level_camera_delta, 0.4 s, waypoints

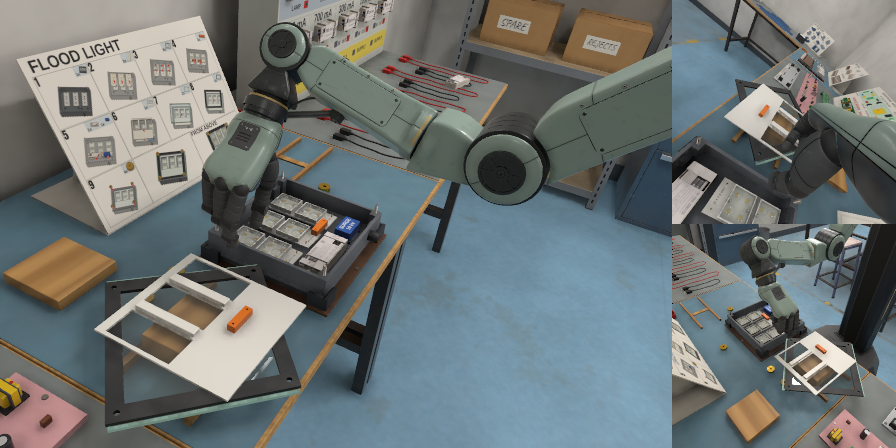R -75 473 650, -1 100 0, -44 0 -90, 25, tips 19 26 149, 20 87 150, 8 52 90, -13 48 80. Base. Camera 576, 7 57 82, 99 -13 0

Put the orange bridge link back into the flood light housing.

R513500360498501501503t500497500i500503500m500500500r500500499 B500500500
